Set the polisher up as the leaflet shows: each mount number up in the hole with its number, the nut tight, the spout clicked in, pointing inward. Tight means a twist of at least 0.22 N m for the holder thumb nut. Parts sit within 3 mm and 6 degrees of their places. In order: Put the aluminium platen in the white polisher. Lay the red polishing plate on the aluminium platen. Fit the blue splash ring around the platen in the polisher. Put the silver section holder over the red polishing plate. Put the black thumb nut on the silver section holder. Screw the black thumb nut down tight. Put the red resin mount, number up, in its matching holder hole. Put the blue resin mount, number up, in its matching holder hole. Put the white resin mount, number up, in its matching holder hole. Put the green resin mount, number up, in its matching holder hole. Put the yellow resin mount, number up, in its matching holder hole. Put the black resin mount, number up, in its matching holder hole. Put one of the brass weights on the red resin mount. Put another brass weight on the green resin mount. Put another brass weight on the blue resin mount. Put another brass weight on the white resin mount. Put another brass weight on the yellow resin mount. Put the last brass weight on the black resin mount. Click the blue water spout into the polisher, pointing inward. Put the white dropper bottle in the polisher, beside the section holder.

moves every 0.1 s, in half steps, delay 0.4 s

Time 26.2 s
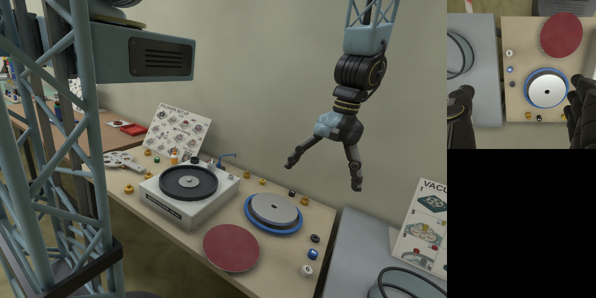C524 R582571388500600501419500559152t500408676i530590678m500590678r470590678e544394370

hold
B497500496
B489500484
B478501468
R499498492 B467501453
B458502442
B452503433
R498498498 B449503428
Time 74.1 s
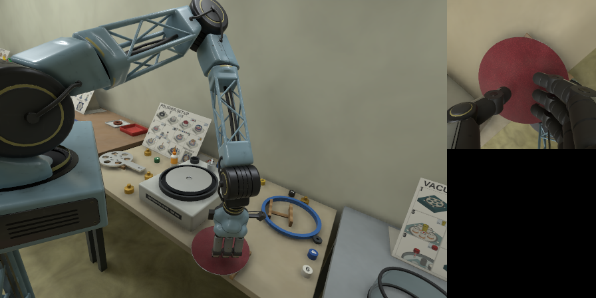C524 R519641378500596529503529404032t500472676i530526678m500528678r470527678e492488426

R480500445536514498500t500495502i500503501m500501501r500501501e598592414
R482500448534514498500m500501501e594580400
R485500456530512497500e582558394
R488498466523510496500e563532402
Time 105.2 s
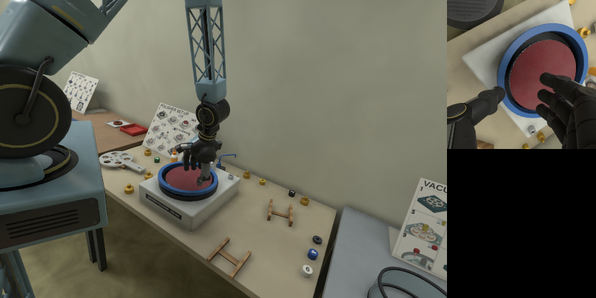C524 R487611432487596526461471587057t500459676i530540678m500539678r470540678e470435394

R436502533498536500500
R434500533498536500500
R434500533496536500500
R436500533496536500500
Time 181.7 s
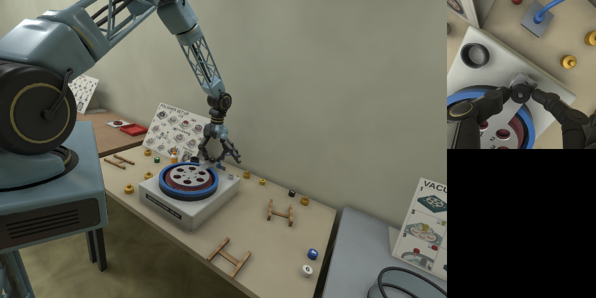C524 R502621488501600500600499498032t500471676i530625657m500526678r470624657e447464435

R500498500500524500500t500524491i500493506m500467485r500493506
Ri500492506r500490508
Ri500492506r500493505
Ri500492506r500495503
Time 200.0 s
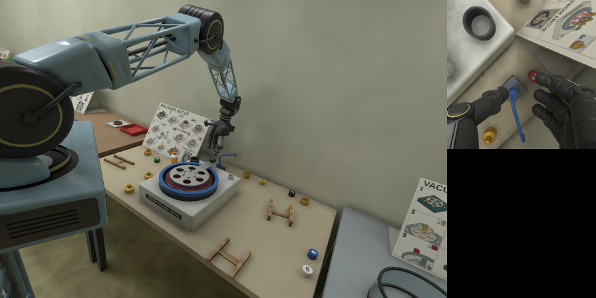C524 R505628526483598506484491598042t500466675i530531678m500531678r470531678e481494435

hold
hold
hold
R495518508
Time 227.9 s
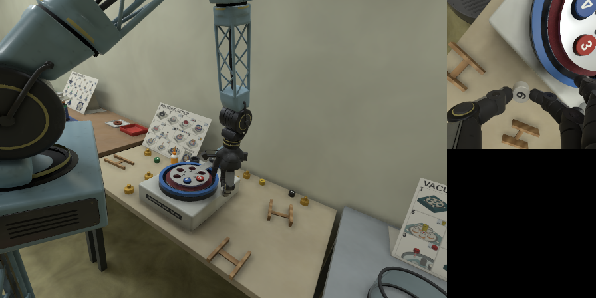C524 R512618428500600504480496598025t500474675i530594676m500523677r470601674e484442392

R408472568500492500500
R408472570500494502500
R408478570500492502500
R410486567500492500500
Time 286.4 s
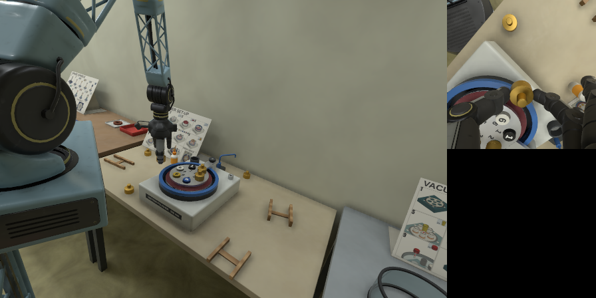C524 R447615464500600504480496598033t500471675i530603673m500527678r470600674e440440416

R573488438498484500500
R556490452498488500500
R533492471i500497501
hold
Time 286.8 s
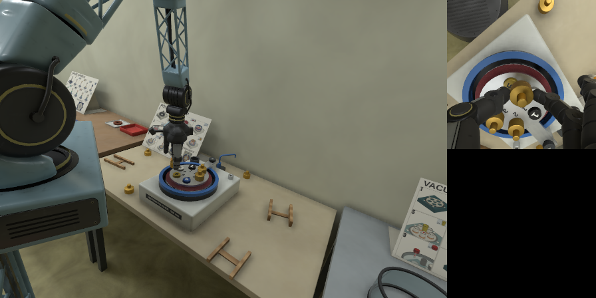C524 R468611448499600504466496594033t500471675i530599675m500527678r470595676e459435402

hold
hold
hold
R500522500
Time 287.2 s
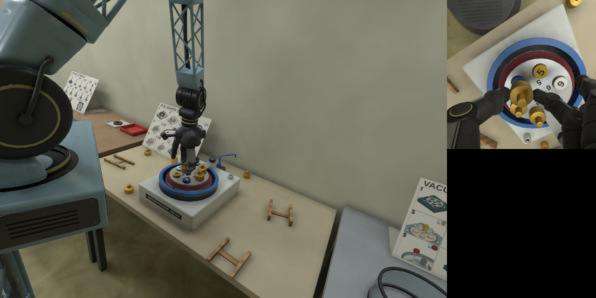C524 R478610439499600504459496591033t500471675i530596676m500527678r470595676e464433396

R500542500
R500546500
R502532500
R500520498
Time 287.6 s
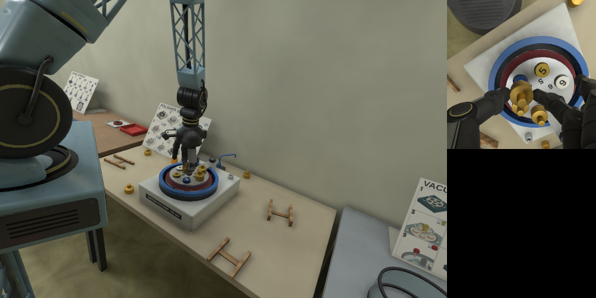C524 R478610439499600503459496591033t500471675i530594676m500527678r470595676e465433396

R500516498
R502510500
hold
hold
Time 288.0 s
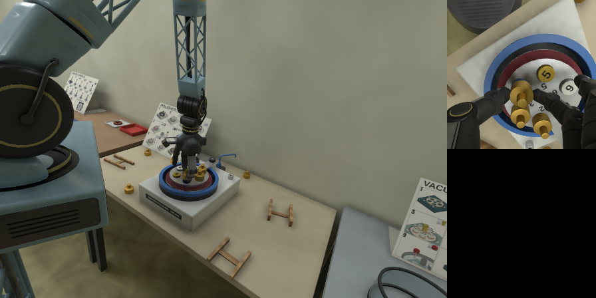C524 R478618439499600503460497591033t500471675i530594676m500527678r470595676e468440403

hold
Rt500511497m500482495
Rt500504499m500494498
R500496498t500499500m500500499
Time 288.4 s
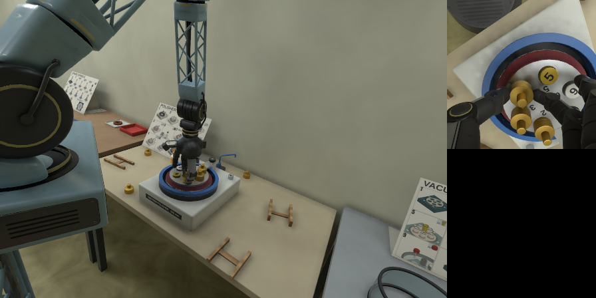C524 R479620439499600503460497591033t500471675i530594676m500527678r470595676e468441404

Rm500501500
R500494500t500499500
Rt500499500m500501500
Rt500497500m500502500
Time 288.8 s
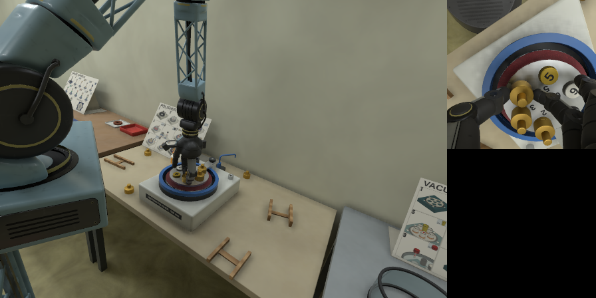C524 R479620439499600503460496591036t500470676i530594676m500529678r470595676e468440404

Rt500494500i500510495m500506500r500510495
Rt500494500i500519489m500505500r500519489
Rt500496500i500520489r500520488
Ri500519487r500519487
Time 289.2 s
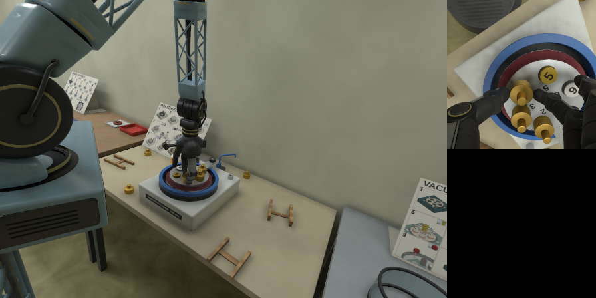C524 R479619439499600503460497591039t500468676i530594676m500530678r470595676e468440403

R500488498i500513490r500513491
R500470498i500508493r500508494
R496452504500498500500t500499500i500505496m500501500r500504497
R491442511500494500500i500503498
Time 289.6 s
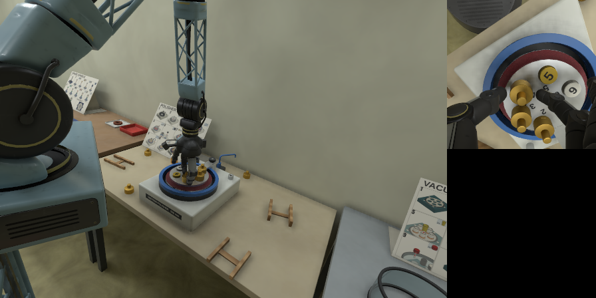C524 R479619439499600503460497591049t500463676i530613666m500535678r470613666e468440403

R478450532500492500500r500501499
R461468558500490500500t500499500m500501500
R445492580500488502500
R438510592500488500500r500503498
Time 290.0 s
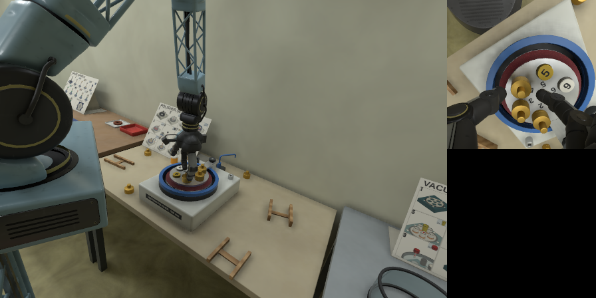C524 R478613440499600504459496591050t500462676i530624658m500535678r470624658e466436400

R436522592500490500500
R436528592500490500500r500502498
R436530592500490500500
R438530592500490500500
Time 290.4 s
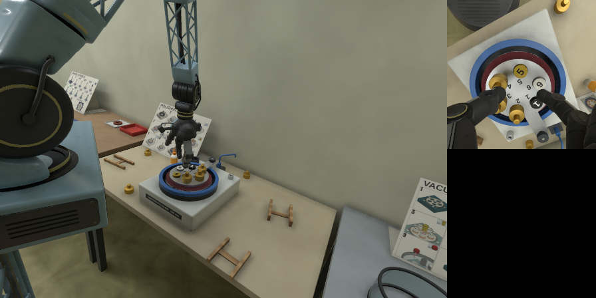C524 R470607452498600503452496588051t500462676i530624657m500536678r470622659e460433399

R436530592502490500500
R438530592502490500500
R438532592502490500500
R436530592502490500500e458552556
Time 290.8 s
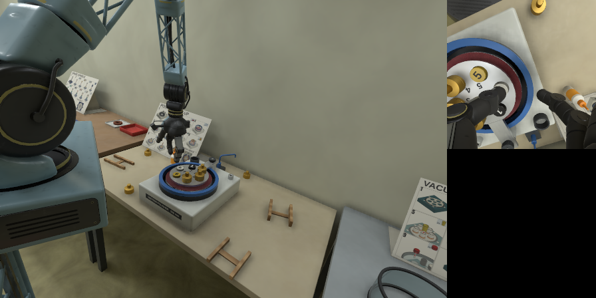C524 R457613470499600503446497584051t500462676i530624658m500536678r470625657e454441412

R436530592502490500500
R436530592502488500500
R438530592502488500500
R438532592502490500500
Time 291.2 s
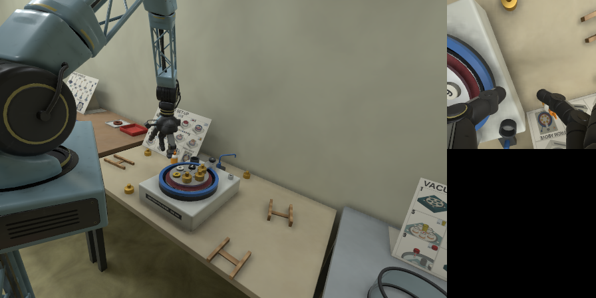C524 R442620491498600502440497580052t500462676i530624658m500536678r470625657e445453427

R436530592502490498500
R436530592502490498500
R436530592502490500500
R436530592502490500500
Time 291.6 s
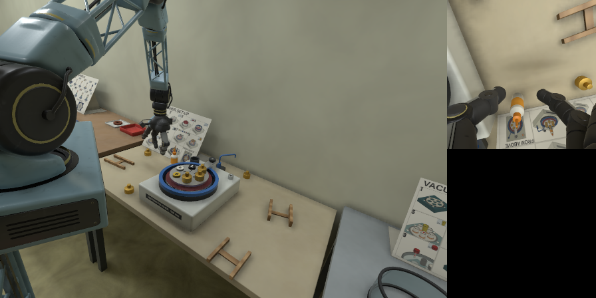C524 R431625507498600502434497575052t500462676i530624658m500536678r470625657e440462435

R438530590502490500500
R440528586502490500500
R450526573502492500500
R462518554504494500500
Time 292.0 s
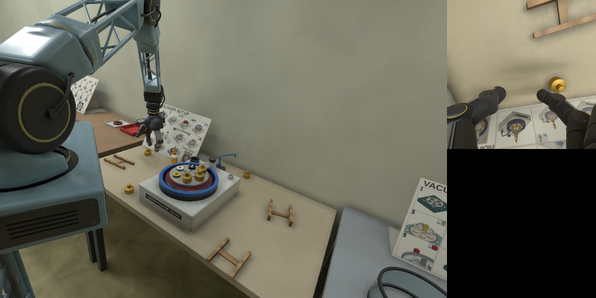C524 R417632528498600502429497570052t500462676i530624658m500536678r470625657e430481446

R476510532504496500500
R491502513
hold
hold
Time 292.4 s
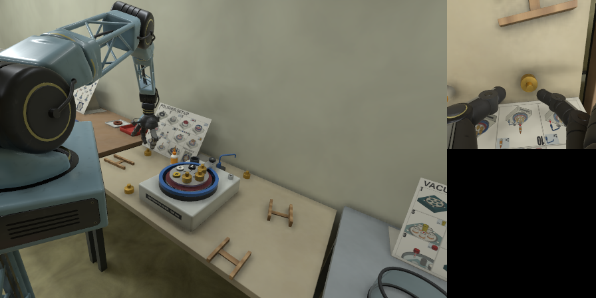C524 R407637542498600501425498567052t500462676i530624658m500536678r470625657e425493452

hold
R502522500
R502544500
R502560498
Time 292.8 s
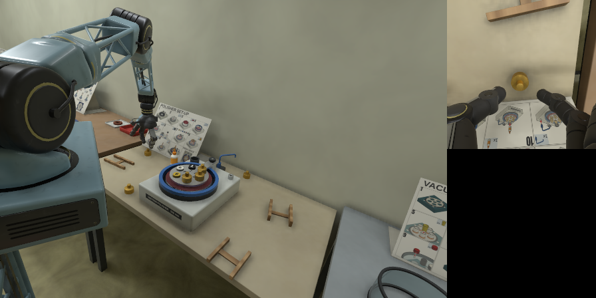C524 R405638545498600502424497565052t500462676i530624658m500536678r470625657e423498453

R500552500t500501500m500498500
R500542500t500505500m500495500
R500528500t500508500
R500516500t500505500m500495500
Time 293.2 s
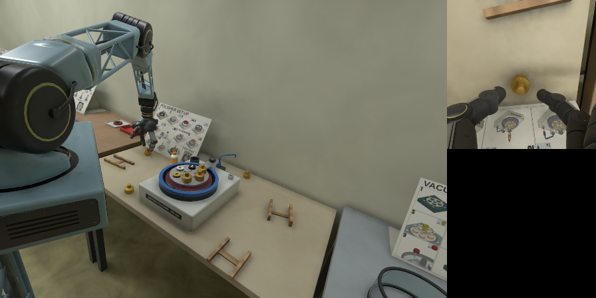C524 R405644545498600502425497566052t500462676i530624658m500536678r470625657e423501454

Rt500505500m500495500
Rt500499500m500495500
Rt500502499m500497499
Rt500509498i500498502m500487496r500495504
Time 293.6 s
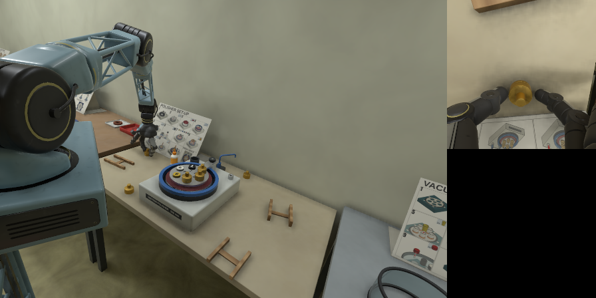C524 R405652545498600502425497566042t500467676i530624658m500532678r470625657e423508456

Rt500519494i500494505m500475490r500493506
Rt500523492i500491508m500468486r500493506
R502488500i500491507m500469487r500492506
R502470500t500522492i500492506m500468487r500492506
R502458498t500522493i500492506r500492506
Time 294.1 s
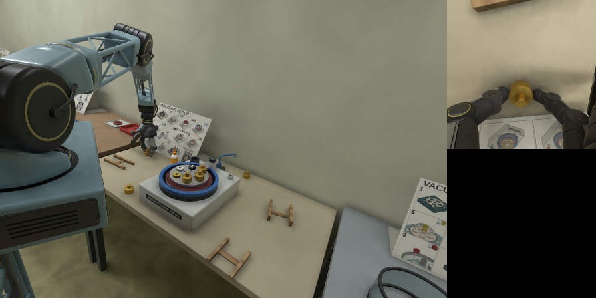C524 R405652545498600503425497566035t500469675i530623658m500527677r470622659e423508456

R505458492i500492505r500492505
R515466477t500521493i500493504m500469487r500492505
R531466459i500497502m500469488r500492505
R547466437t500520493i500495503m500470488r500492505
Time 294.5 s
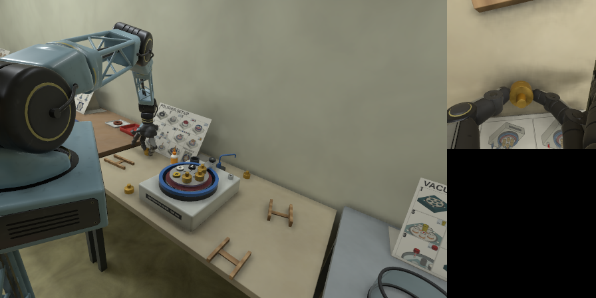C524 R405649545498600503425496566033t500470675i530613667m500526677r470613666e423505455

R559462420t500519494i500495503m500471489
R566460411i500497501m500472489r500497502
R569458407t500518494i500498501r500499500
R571458407i500498501
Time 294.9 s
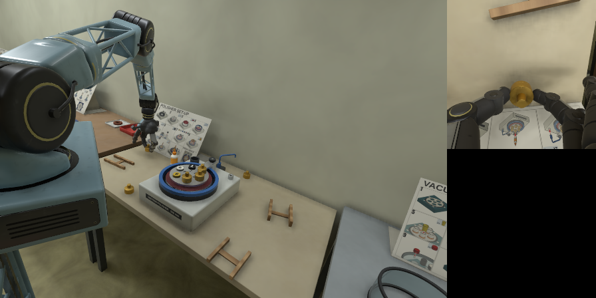C524 R409642539498600503425496566033t500471675i530606671m500527677r470604672e427493452

R569460407i500496502m500472490e541426456
R569462407i500497501m500473490r500498501e539430454
R568460409e541434452
R571460407i500498501r500497501e544436448
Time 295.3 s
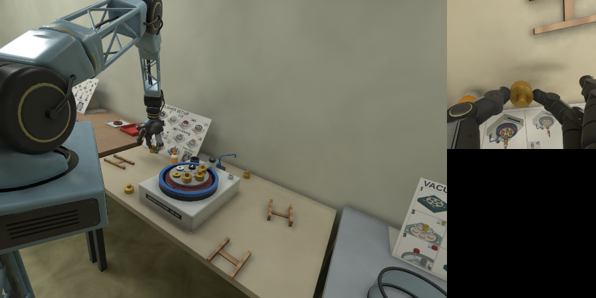C524 R421636524498600504424496565033t500471675i530602673m500527677r470600675e434480446

R569460407t500517494i500497501e544440446
R569462407i500496501r500498500e544444445
R568462409r500498500e543446442
R569462407e543448440
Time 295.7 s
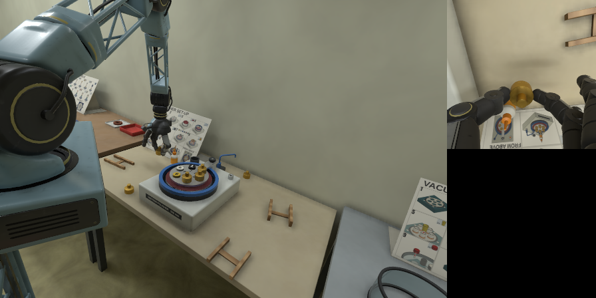C524 R436627503498600504424496565033t500471675i530598675m500527677r470598675e445461433

R566460409e541450436
R566460411e539454436
R564462414e537458436
R556468426e532464443
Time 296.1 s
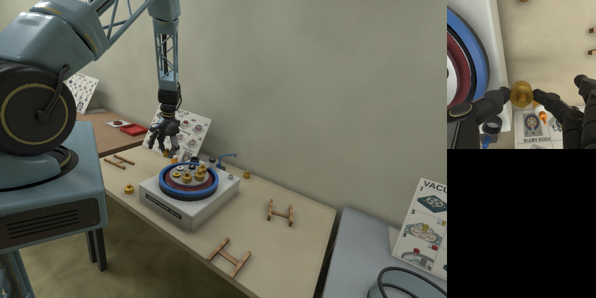C524 R450620485498600504424496565033t500471675i530594676m500527677r470594676e454450421

R543476442e525474456
R526486465e515486473
R510494485e505496489
R502498496498500502500
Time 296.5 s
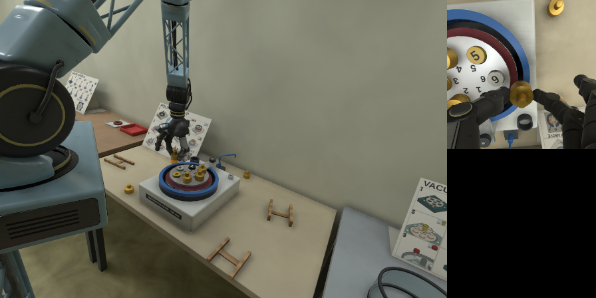C524 R463612467498600504424496565033t500471675i530594676m500527677r470594676e461440408

hold
hold
R500522500
R498544500
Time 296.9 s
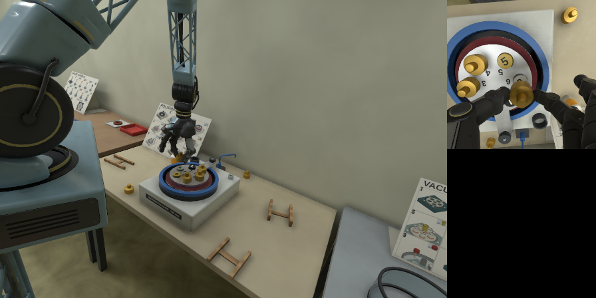C524 R468610461498600503424496565033t500471675i530594676m500527677r470594676e463439404

R500548498
R500534500
R500520498500500498500
R500518498
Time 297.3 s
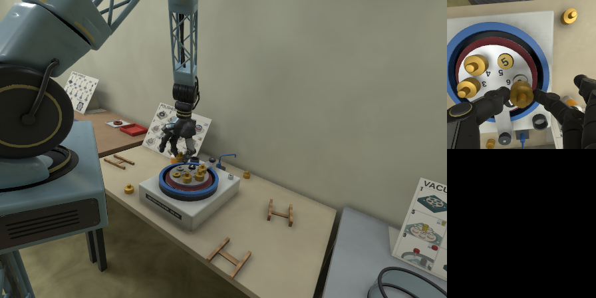C524 R468611461497600503424496565033t500471675i530594676m500527677r470594676e464440405

R500510500
hold
hold
hold
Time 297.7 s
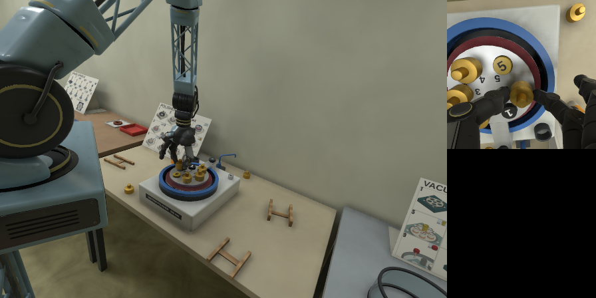C524 R468619461497600502424497565033t500471675i530594676m500527677r470594676e465445411

Rt500513496m500479493
Rt500505499m500493498
R500498500t500499500m500500501
Rm500501500
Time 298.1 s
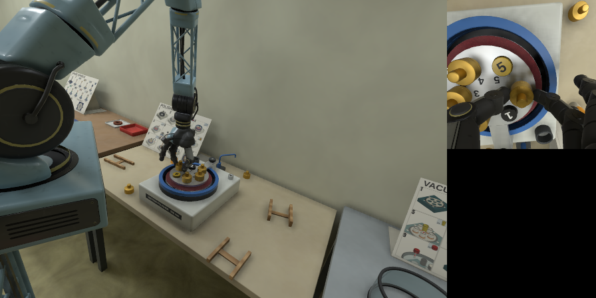C524 R468620461498600502424497565033t500471675i530594676m500527677r470594676e465446412

R500496500t500499500
Rm500500499
Rt500497500i500504498m500503500r500504498
Rt500494500i500513494m500506500r500512494
Rt500493500i500517491m500506500r500516491
Rt500496500i500520488m500504500r500520488
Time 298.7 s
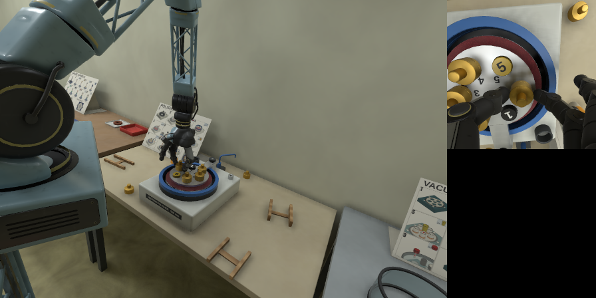C524 R468620461498600502424497565038t500468676i530594676m500529678r470594676e465445412

Rt500499500i500518488
R500488498r500514490
R500470498i500508494r500509493
R500454500500496500500t500499500i500503497m500501500r500506496
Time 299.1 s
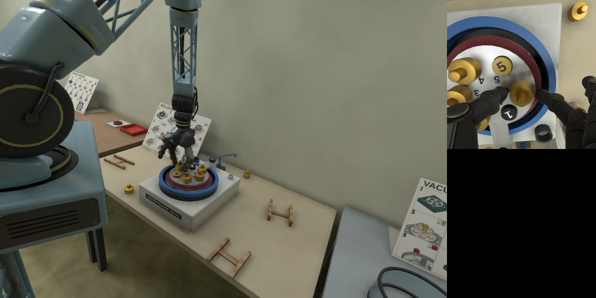C524 R468620461498600502424497565048t500463676i530607670m500534678r470606670e465445412

R498450500498490502500r500503497
R490454499496482504500
R478462500496474504500i500501499
R458480497494466503500r500504496
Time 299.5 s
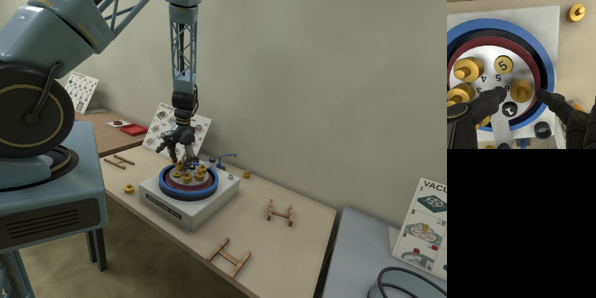C524 R467615461498600502424497565049t500463676i530623658m500535678r470623658e464442408

R438504497491462505500r500505496
R422526495491462505500
R416540495492462503500r500504496
R410546494492462503500e466532557
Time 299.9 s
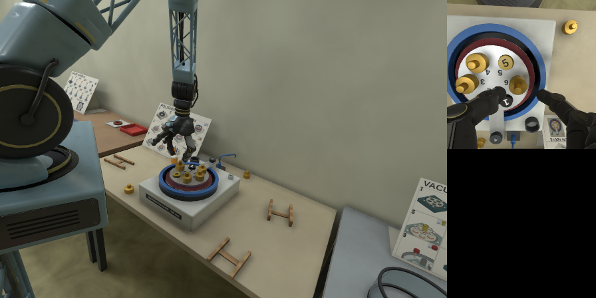C524 R463607460496600499414497551051t500462676i530624657m500536678r470620661e465438403

R408548494492460503500r500501499e461536560
R410548494492462501500e459536558
R410548492492462501500e455540557
R408548494492462501500e449542557
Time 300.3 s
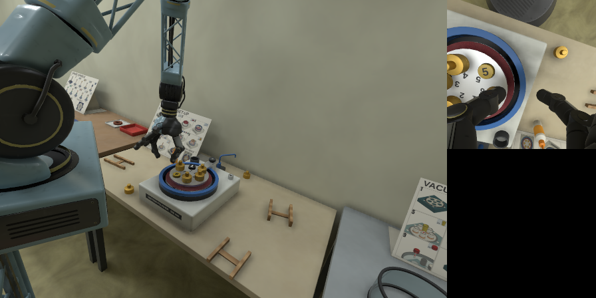C524 R447614459495600492404497526051t500462676i530624657m500536678r470624657e461443411

R408548494492460501500e446544556
R416550493492462499500e442546556
R431554490492464499500e446548552
R451552491494468499500e457546546
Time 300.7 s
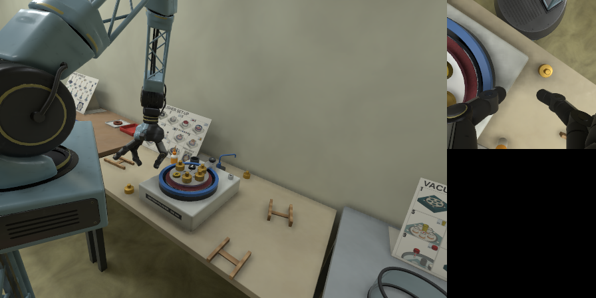C524 R429624458497599485400497499051t500462676i530624657m500536678r470625656e452451423

R475544491496476500500e472538533
R490528495498486498500e484524520
R498514496e493512509
R498502498500498500500e498502502
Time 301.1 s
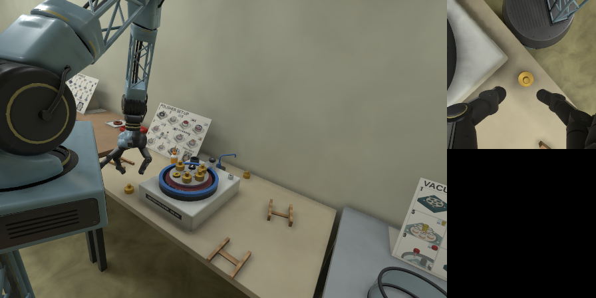C524 R414634456502598479403497474051t500462676i530624657m500536678r470625656e441461434

R500500498
hold
R500504500
R500522496
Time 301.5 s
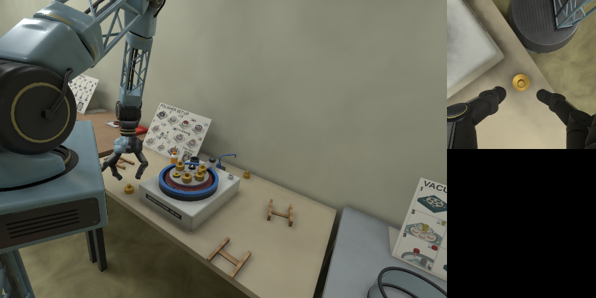C524 R413638455505597478405497468051t500462676i530624657m500536678r470625656e439464436

R501542490
R501556488
R503554488t500501500m500499500
R503544490t500505500m500495500
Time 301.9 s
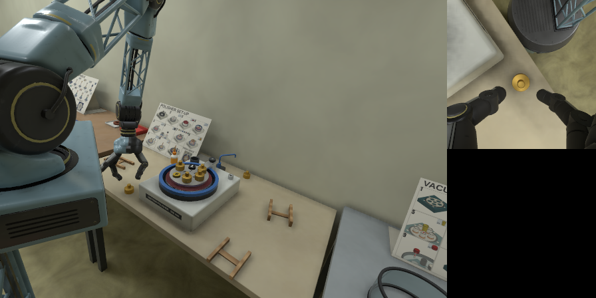C524 R413639455504598478405497468051t500462676i530624657m500536678r470625656e439464437

R501530492t500508500m500492500
R500514498t500502500m500498500r500499501
R502504498t500509498i500496503m500487497r500495504
Rt500516495i500493506m500476492r500493506
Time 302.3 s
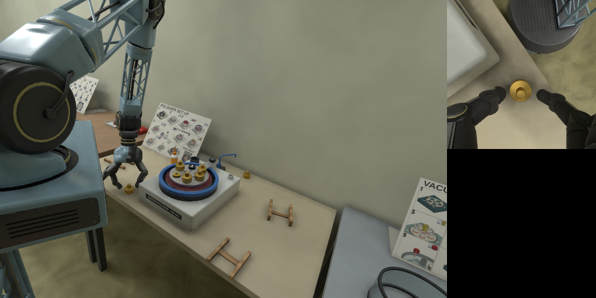C524 R413650453504597478405497468049t500463676i530624657m500535678r470625656e437473442

R500502498t500522493i500492506m500468487r500493506
Rt500521493i500492506m500471488r500492506
Rt500523493i500492506m500470488r500492506
Ri500492505r500492506
